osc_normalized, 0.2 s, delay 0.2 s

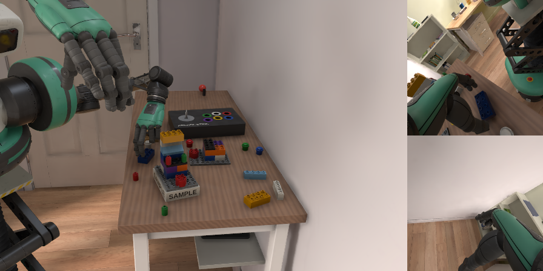R 536 -2 385, 0 0 -100, 100 0 0, 96, tips 15 -12 123, 21 106 124, 4 106 125, -13 107 122, -28 104 102. L 265 408 47, 0 0 -100, -31 95 0, 78, tips 15 -1 125, 24 -93 126, 6 -94 126, -10 -40 66, -21 -39 60. Base. Camera 905 -316 537, -46 78 -43, 85 53 4

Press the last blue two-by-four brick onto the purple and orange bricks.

[0.000, 0.000, 0.000, 0.000, 0.000, 0.000, -1.00, 0.000, 0.000, 0.000, 0.000, 0.000, 0.000, 0.000, 0.000, 0.000, 0.000, 0.000, 0.000, 0.000, 0.000, 0.000, 0.002, 0.000, -0.072, 0.000, 0.000, 0.000, -0.52, 0.000, -0.018, 0.000, 0.000, 0.014, 0.000, 0.000, 0.031, 0.000, 0.000, 0.000, 0.000, 0.000, 0.000, 0.000, 0.000, 0.000, 0.000]
